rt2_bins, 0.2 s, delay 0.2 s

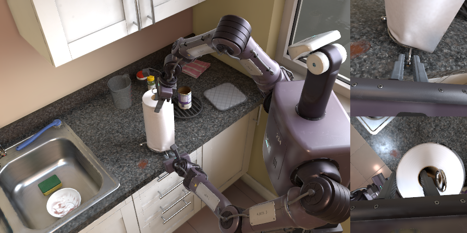R 490 -381 289, 36 -1 -93, 3 -100 2, 44. L 461 -331 18, 36 -78 -50, -91 -42 0, 16. Camera 445 674 1235, -2 -72 -69, -100 7 -4

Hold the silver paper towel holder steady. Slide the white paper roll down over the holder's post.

0 128 129 128 128 128 128 119 128 128 128 128 128 128 177
